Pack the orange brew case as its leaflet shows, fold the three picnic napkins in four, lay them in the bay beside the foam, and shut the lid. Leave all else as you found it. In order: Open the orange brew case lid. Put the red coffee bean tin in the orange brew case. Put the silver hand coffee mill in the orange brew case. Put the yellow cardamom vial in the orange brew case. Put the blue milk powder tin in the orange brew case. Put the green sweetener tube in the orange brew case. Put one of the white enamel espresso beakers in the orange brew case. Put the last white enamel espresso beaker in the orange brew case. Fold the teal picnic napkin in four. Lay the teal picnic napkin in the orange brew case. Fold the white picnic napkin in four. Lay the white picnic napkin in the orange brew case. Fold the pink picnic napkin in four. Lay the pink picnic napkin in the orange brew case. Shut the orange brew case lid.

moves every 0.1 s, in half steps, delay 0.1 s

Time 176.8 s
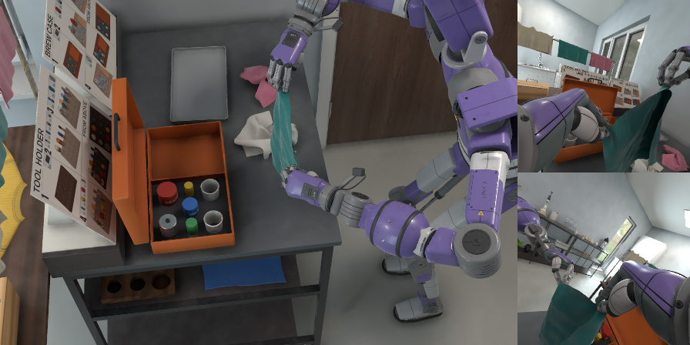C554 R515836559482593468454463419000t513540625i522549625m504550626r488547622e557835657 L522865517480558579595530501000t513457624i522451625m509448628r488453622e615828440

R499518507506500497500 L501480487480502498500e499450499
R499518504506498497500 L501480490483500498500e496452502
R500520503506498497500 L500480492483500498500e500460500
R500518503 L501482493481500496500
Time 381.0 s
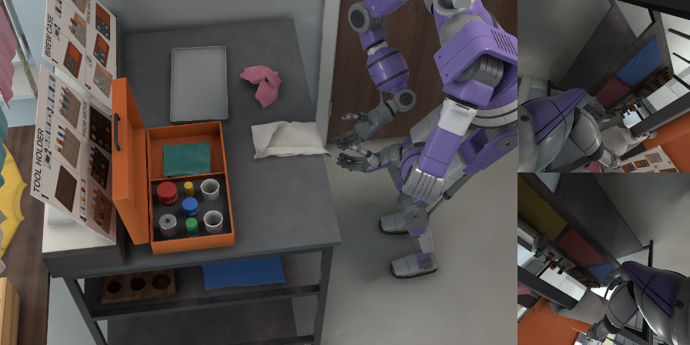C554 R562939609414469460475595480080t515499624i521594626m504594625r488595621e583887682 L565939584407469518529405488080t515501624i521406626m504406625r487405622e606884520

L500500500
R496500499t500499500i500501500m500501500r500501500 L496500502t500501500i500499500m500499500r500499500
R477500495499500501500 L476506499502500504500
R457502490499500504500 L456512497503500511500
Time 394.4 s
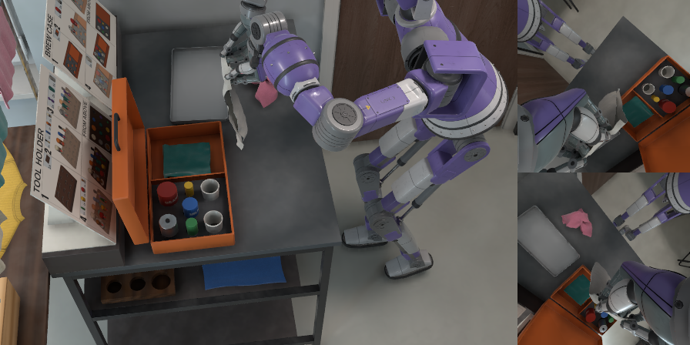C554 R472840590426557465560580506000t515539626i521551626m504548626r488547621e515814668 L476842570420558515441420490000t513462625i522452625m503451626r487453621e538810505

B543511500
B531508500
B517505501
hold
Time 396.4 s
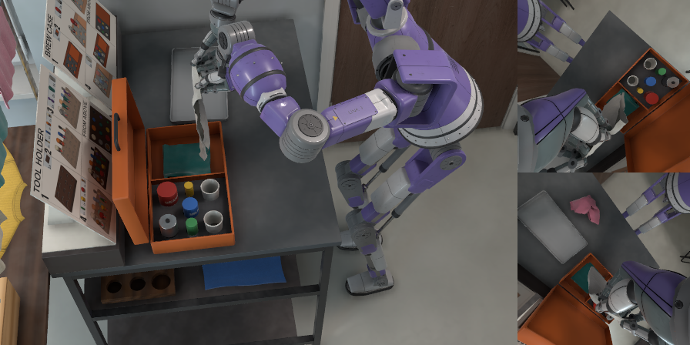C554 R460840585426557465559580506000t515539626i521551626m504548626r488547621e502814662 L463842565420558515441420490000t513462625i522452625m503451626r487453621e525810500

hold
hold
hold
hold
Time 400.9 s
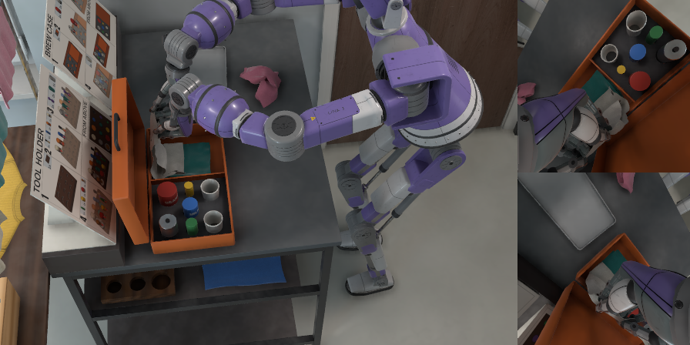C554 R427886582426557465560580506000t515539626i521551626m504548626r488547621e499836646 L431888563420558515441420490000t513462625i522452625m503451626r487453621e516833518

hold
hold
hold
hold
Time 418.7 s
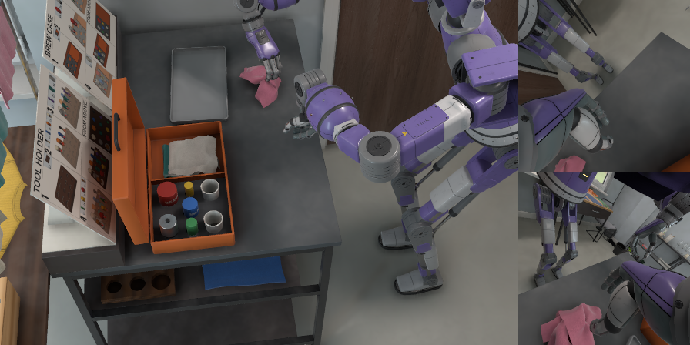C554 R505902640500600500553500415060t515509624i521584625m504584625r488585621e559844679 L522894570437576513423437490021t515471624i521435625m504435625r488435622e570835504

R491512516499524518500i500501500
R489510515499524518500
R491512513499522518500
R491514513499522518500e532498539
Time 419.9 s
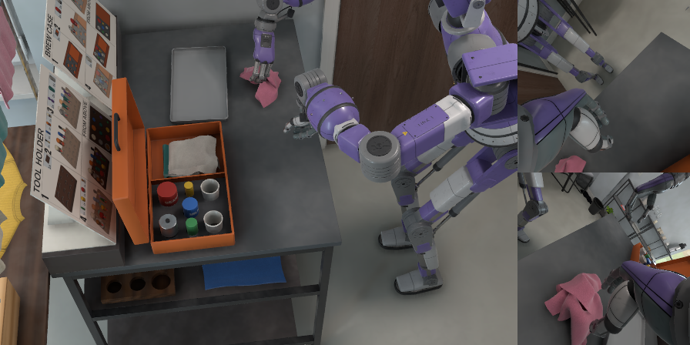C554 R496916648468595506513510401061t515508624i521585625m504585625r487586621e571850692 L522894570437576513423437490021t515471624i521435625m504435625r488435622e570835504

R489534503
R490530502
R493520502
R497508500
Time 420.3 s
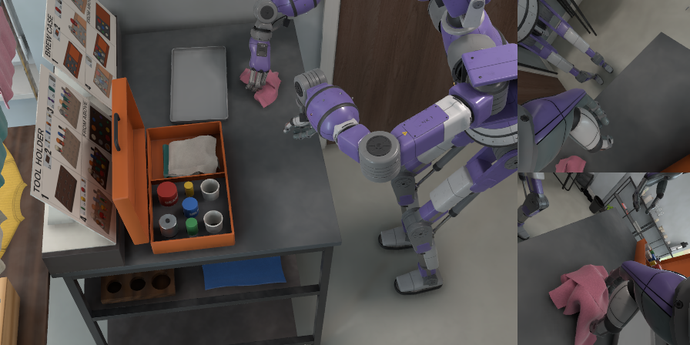C554 R494924648468595505513510401061t515508624i521585625m504585625r487586621e569853688 L522894570437576513423437490021t515471624i521435625m504435625r488435622e570835504

hold
Rt500504500i500497500m500497500r500497500
Rt500506500i500495500m500495500r500495500
Ri500495500r500495500
Rt500505500i500495500m500495500r500495500
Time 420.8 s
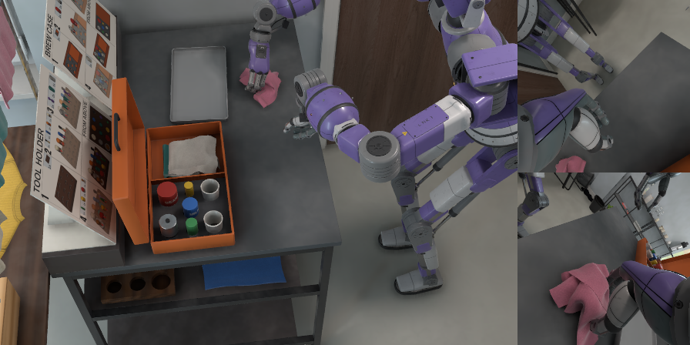C554 R494924648468595506513510401053t515513624i521581625m504581625r488582621e569853688 L522894570437576513423437490021t515471624i521435625m504435625r488435622e570835504

Rt500504500i500495500m500495500r500495500
Rt500504500i500495500m500495500r500495500
Rt500504500i500495500m500495500r500495500
Rt500504500i500495500m500495500r500495500
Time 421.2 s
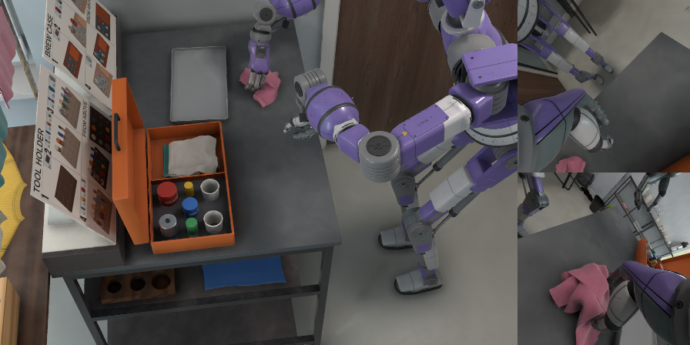C554 R494924648468595506513510401044t515517624i521576625m504576625r488576621e569853688 L522894570437576513423437490021t515471624i521435625m504435625r488435622e570835504

Rt500504500i500495500m500495500r500495500
Rt500504500i500495500m500495500r500495500
Rt500504500i500495500m500495500r500495500
Rt500504500i500495500m500495500r500495500
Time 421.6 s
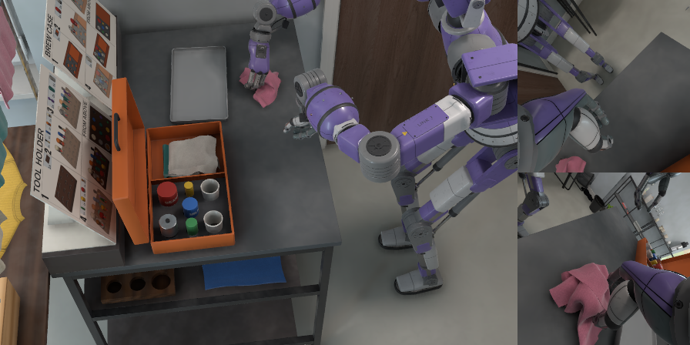C554 R494924648468595506513510401033t515521624i521570625m504570625r488570621e569853688 L522894570437576513423437490021t515471624i521435625m504435625r488435622e570835504

Rt500504500i500495500m500495500r500495500
Rt500504500i500495500m500495500r500495500
Rt500504500i500495500m500495500r500495500
Rt500504500i500495500m500495500r500495500
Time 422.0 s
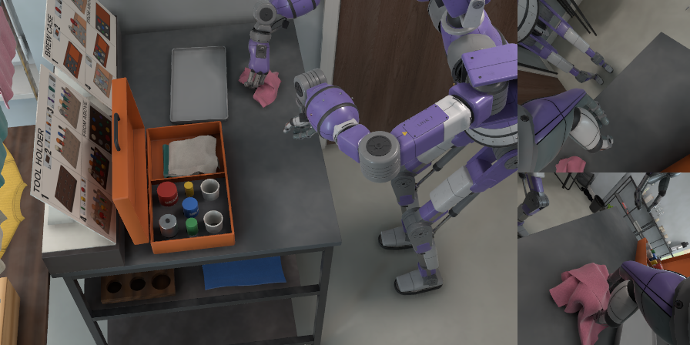C554 R494924648468595506513510401023t515526624i521564625m504564625r488564621e569853688 L522894570437576513423437490021t515471624i521435625m504435625r488435622e570835504

Rt500504500i500495500m500495500r500495500
Rt500505500i500495500m500495500r500495500
Rt500505500i500494500m500495500r500495500
Rt500505500i500494500m500495500r500495500
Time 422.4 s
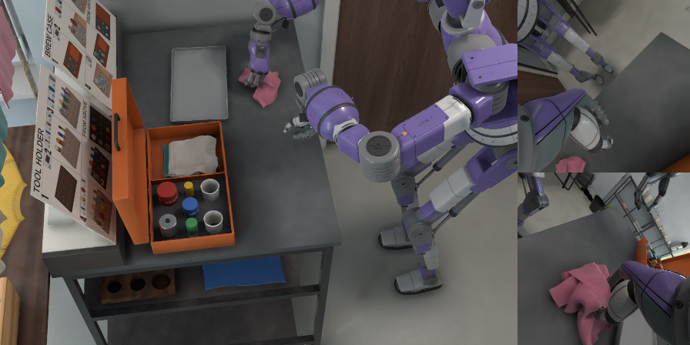C554 R494924648468595506513510401012t515531624i521558626m504558625r488558622e569853688 L522894570437576513423437490021t515471624i521435625m504435625r488435622e570835504

Rt500505500i500494500m500495500r500495500
Rt500505500i500494499m500495500r500495500
Rt500505500i500494499m500495500r500495500
Rt500505500i500495499m500495500r500495500
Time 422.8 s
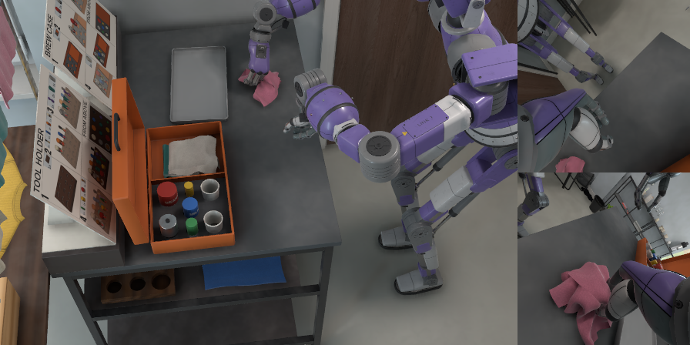C554 R494924648468595506513510401001t515536625i521551626m504552626r488552622e569853688 L522894570437576513423437490021t515471624i521435625m504435625r488435622e570835504

Rt500507500m500495500r500496500
Rt500508499
Rt500511497i499494498m501496498
Rt502523492i498487495m501492496
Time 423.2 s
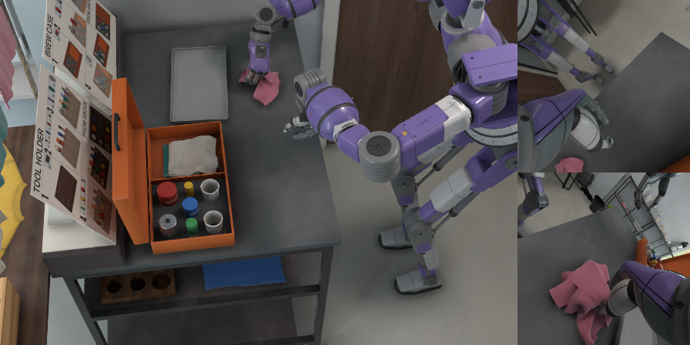C554 R494924648468595506513510401000t515536626i522550626m504550627r487547622e569853688 L522894570437576513423437490021t515471624i521435625m504435625r488435622e570835504

Rt503532486i497482492m501489494
Rt504534485i497481491
Rm502489494
Rt503533485
hold
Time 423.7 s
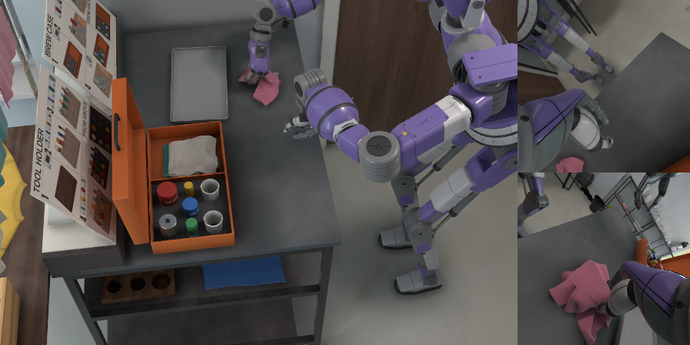C554 R494924648468595506513510401000t515537626i522550626m502548626r487547622e569853688 L522894570437576513423437490021t515471624i521435625m504435625r488435622e570835504

hold
R501470499498500496500e497480509 L508502497499502510500t500507500i500493500m500493500r500493500
R504440496497500494500 L514502494501504520500r500492500
R503420494496502493500 L520502491501506525500
R504424493496502493500 L518502492502506524500t500503500
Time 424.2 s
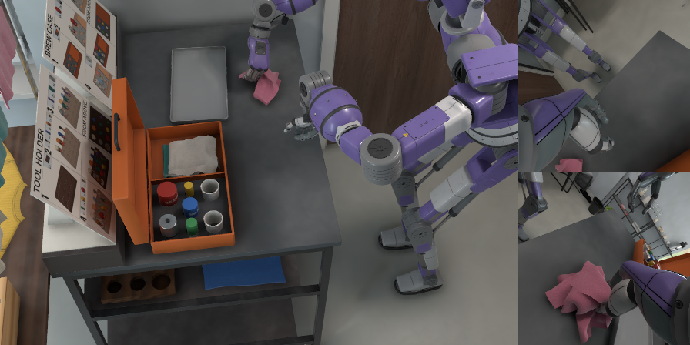C554 R494914648471596504513508401000t515537626i522550626m502549626r487547622e569849691 L524894569429569514430429492033t515477624i521429625m504429625r488428622e573836500

R503422494496500493500 L520504494502506524500
R504424493496500493500 L517504494501506525500
R505424489494500492500 L518502492499506524500
R505422483494502492500e493468504 L518502492499506524500
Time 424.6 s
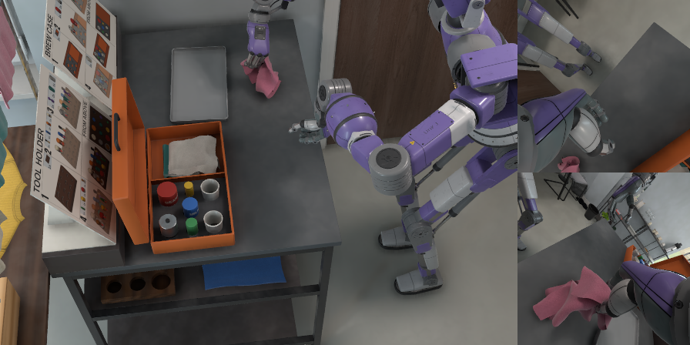C554 R495900646475597502513505401000t515537626i522550626m502549626r487547622e569843693 L527894568420557517442419494035t515478624i521428625m504428625r488427622e577838494

R504422479493502493500e489468500 L518504492502506524500
R502424480493502493500 L518504492502506524500
R504426479493502493500 L518504492499506524500
R504422479493502493500 L518504492501508525500
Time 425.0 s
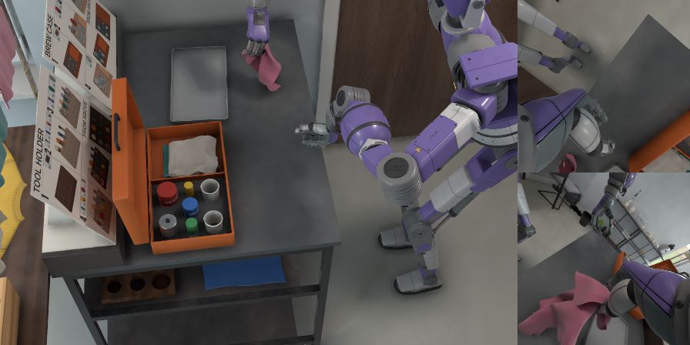C554 R496884642480598497512500401000t515537626i522550626m502548626r487547622e567837693 L530894567412542521456410496035t515478624i521428625m504428625r488427622e583841490

R502420480493502493500 L518504492501508525500
R504424479491502492500 L518504492502506524500t500503500i500497500m500497500r500498500
R504424479493502493500 L517504497502504524500
R502424477493502493500e485468489 L517508499502504527500
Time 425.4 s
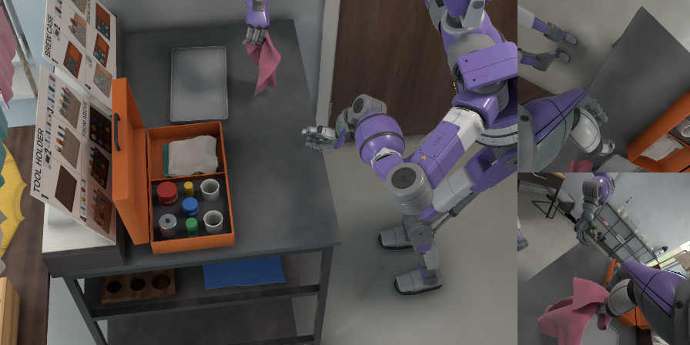C554 R497868638484598492510494401000t515537626i522550626m502548626r487547622e565833691 L534895566407526526472404497038t515479624i521427625m504427625r488426622e589845486

R500434467493502493500 L520510502504504528500
R500450456493502493500 L520508502504502528500
R501458449491502495500 L518508501502502527500
R501458449491502495500 L517508502504502525500
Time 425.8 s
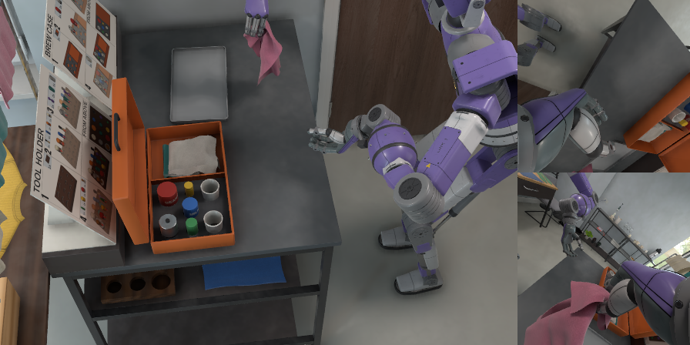C554 R498856630489599487508488401000t515537626i522550626m502548626r487547622e562828688 L537896566404507528492400495041t515481624i521425625m504425625r488425622e595853485

R501458449491502495500 L517508502505504527500
R501458446491502495500 L518508501504504528500
R501456446491502495500 L517508499504504528500
R501456449491502495500 L517508502502502527500
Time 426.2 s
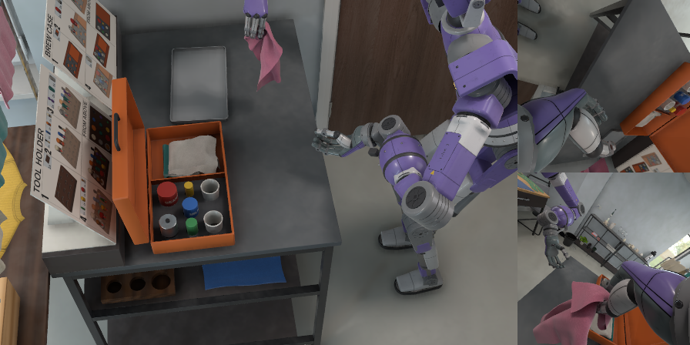C554 R498847619492598482506482402000t515537626i522550626m502548626r487547622e558826682 L541896567405488530511401492041t515481624i521425625m504425625r488425622e601859484

R501458449490502496500e482482475 L517510502502502527500
R501460449490502496500e486484476 L517508502504504525500
R501468446491504495500e485486475 L510504501503502517500
R499474439490506496500
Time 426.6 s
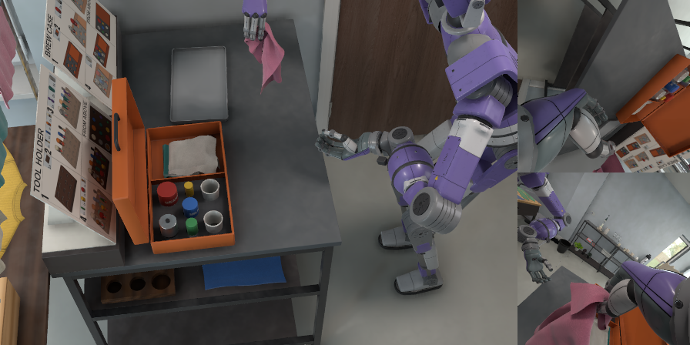C554 R499838608496597475504476403000t515537626i522550626m502548626r487547622e555823677 L544897567410470532528405490041t515481624i521425625m504425625r488425622e606864485

R499482436490506496500
R499480436490506496500 L500498500
R499480436489508495500
R500482442490506496500
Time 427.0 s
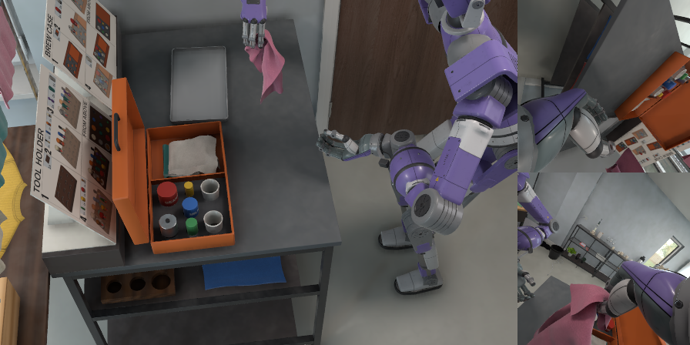C554 R498834594498595469499469405000t515537626i522550626m502548626r487547622e552823671 L545897567410469531529405489041t515481624i521425625m504425625r488425622e606864485

R502490463494504497500
R500496486
hold
hold
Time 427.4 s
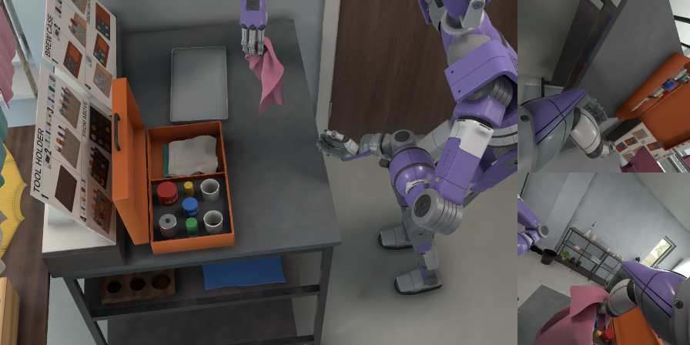C554 R499832588499594466496466406000t515537626i522550626m502548626r487547622e551822669 L545897567410469531529405489041t515481624i521425625m504425625r488425622e606864485

hold
hold
hold
hold
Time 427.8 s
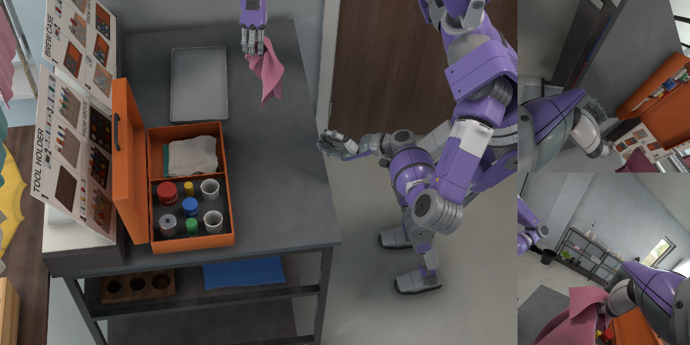C554 R498832588498594466496466406000t515537626i522550626m502548626r487547622e551823669 L545897567410469531529405489041t515481624i521425625m504425625r488425622e606864485

hold
hold
hold
hold
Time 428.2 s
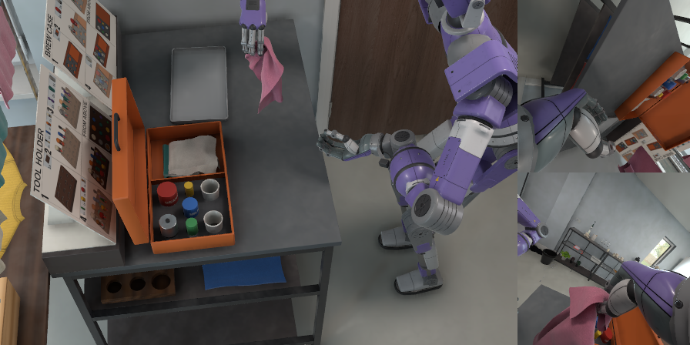C554 R498832588498594466496466406000t515537626i522550626m502548626r487547622e551823669 L545897567410469531529405489041t515481624i521425625m504425625r488425622e606864485

hold
hold
hold
hold
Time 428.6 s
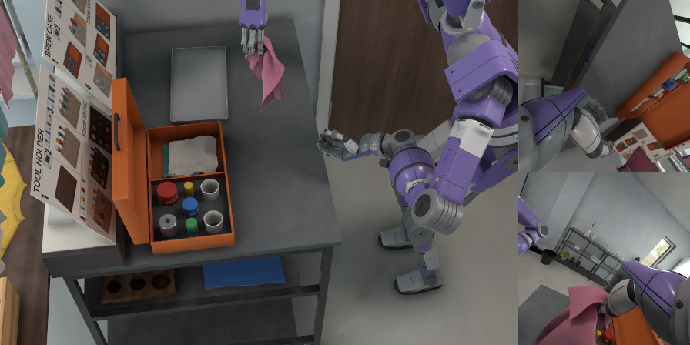C554 R498832588498594466496466406000t515537626i522550626m502548626r487547622e551823669 L545897567410469531529405489041t515481624i521425625m504425625r488425622e606864485

hold
hold
hold
hold
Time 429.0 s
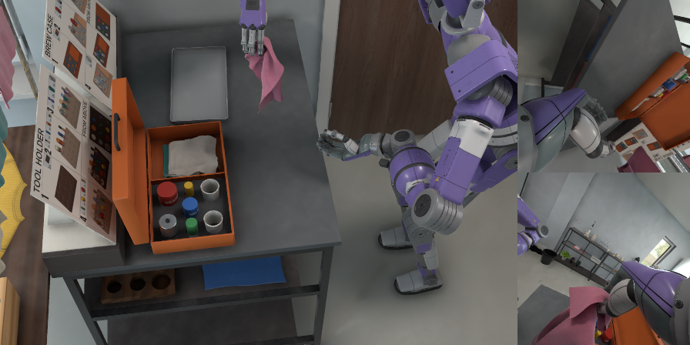C554 R498832588498594466496466406000t515537626i522550626m502548626r487547622e551823669 L545897567410469531529405489041t515481624i521425625m504425625r488425622e606864485

hold
hold
hold
hold
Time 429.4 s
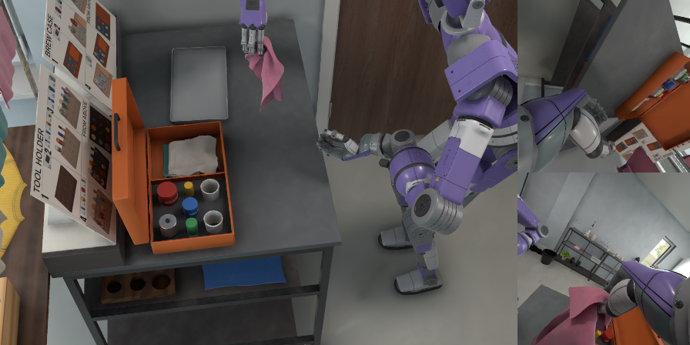C554 R498832588498594466496466406000t515537626i522550626m502548626r487547622e551823669 L545897567410469531529405489041t515481624i521425625m504425625r488425622e606864485

hold
hold
hold
hold
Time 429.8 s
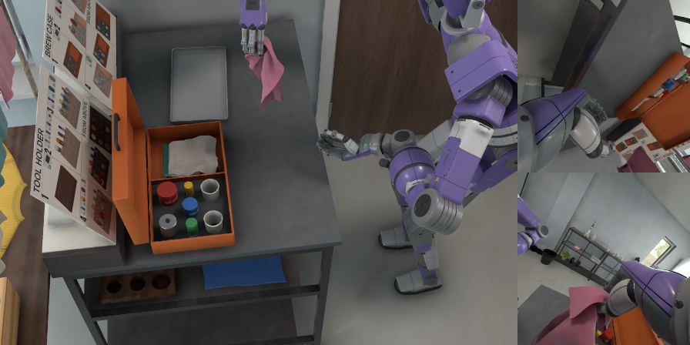C554 R498832588498594466496466406000t515537626i522550626m502548626r487547622e551823669 L545897567410469531529405489041t515481624i521425625m504425625r488425622e606864485

hold
hold
R500486500 L483494503503506508500t500498500r500501500e493490499
R500474500 L465488505508512515500t500494500i500503500m500501500e489488498
R500466500 L454484509511516521500t500499500i500501500e489490500
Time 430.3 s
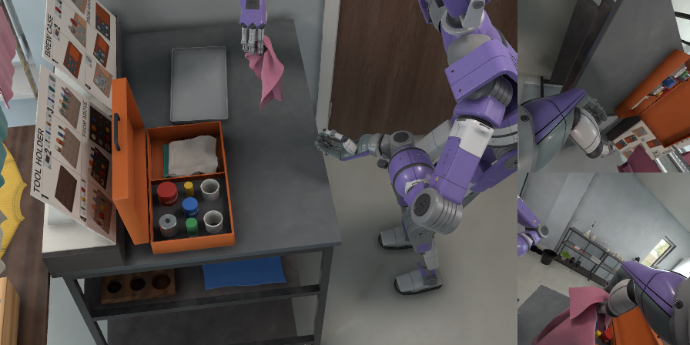C554 R498829588498594466496466406000t515537626i522550626m502548626r487547622e551821668 L541896568413463534534407486039t515479624i521426625m504425625r488426622e605863485

R500470500 L455486507511516521500t500495500i500503500m500502500
R501464499 L455482507511514521500t500502500i500499500m500501500
R501468499 L455484507511514521500
R500468500 L454484509511514521500i500499500
